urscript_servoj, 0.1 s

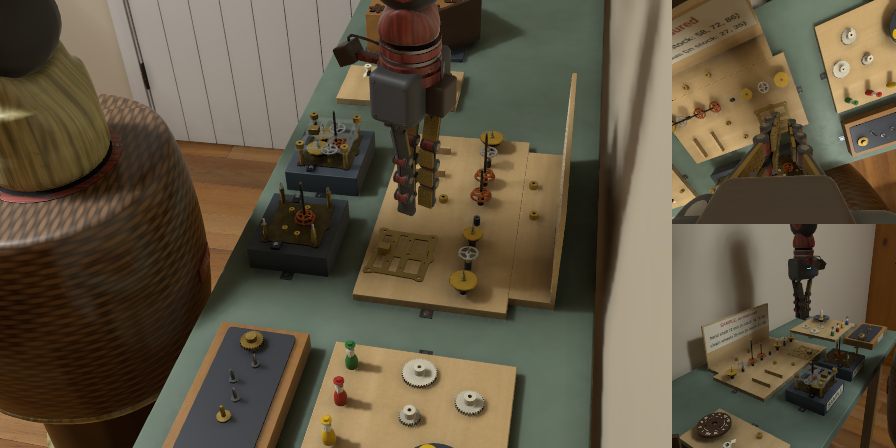R joints 9 4 33 106 0 38 21, 494 -73 130, -1 0 -100, -50 -87 0, 12. Torso joints 215. Camera 499 -851 744, -10 76 -64, 100 6 -8
servoj([0.1588, 0.0711, 0.5693, 1.8452, -0.0004, 0.6617, 0.3627])
rq_move(232)
set_torso([0.215])

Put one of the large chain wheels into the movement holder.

servoj([0.1966, 0.1783, 0.5393, 1.7165, 0.0012, 0.7054, 0.4283])
